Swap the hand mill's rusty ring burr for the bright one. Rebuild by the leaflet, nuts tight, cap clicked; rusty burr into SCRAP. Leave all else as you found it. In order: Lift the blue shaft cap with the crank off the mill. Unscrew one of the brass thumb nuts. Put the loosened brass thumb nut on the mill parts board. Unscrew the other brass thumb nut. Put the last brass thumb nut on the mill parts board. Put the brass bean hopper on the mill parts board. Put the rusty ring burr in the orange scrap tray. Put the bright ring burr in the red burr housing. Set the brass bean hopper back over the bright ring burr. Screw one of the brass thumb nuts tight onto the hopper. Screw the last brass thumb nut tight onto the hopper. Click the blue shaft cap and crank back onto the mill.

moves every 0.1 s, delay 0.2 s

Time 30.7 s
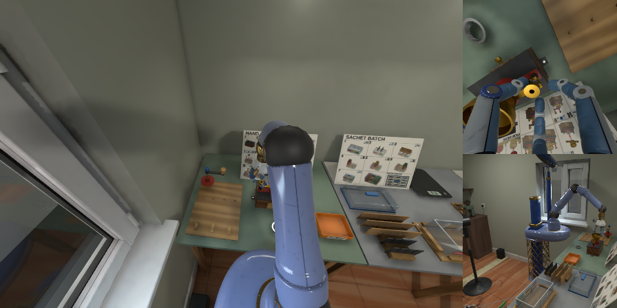C542 R536662374500600499459500591035t500470648i520512646m479512647e528555307 E500542

R470500511t500501500e483507507
R494501529
R523501521m508501499
R528499492m502500500
R506500469t500508498
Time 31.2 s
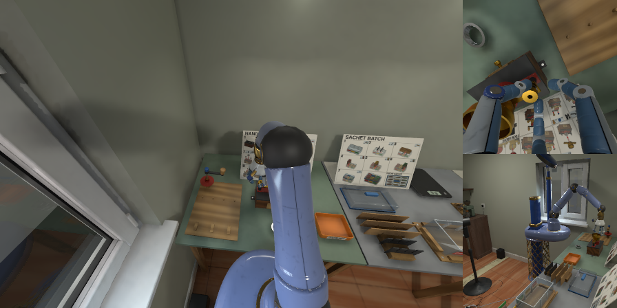C543 R532662372500600499459501591035t500472648i521512647m477512647e526554305 E500542

R478499481t500502499
R470499511i498491498
R495501528t500499500i499498499
R524501521m508501498
R527499492t500504499m503500499
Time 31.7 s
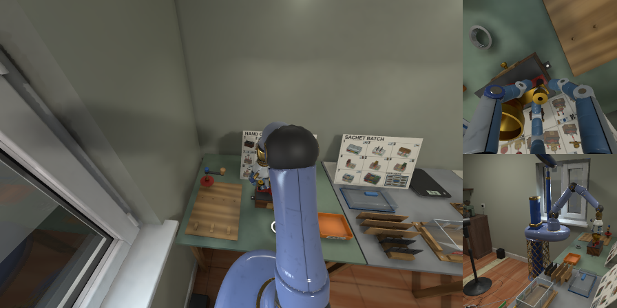C542 R532662370500600500460499591035t500477646i521512647m472510648e525553303 E500542

R506500469t500507498m501500500
R478499481t500502500
R470499511
R494501528
R524501521m508501498
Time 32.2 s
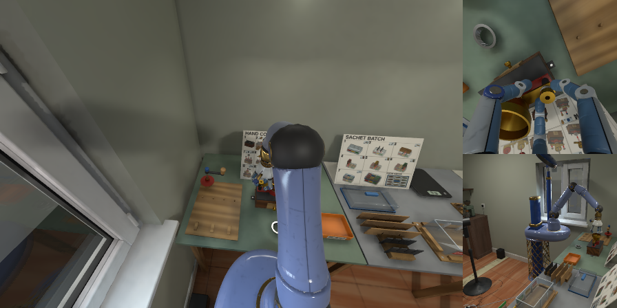C542 R535662368500600501459499591034t500477646i521514647m475510647e527551302 E500542

R528499492m502500499
R506500469t500507498
R478499481t500502499
R470500510i498491499e483508506
R494501528i499497500
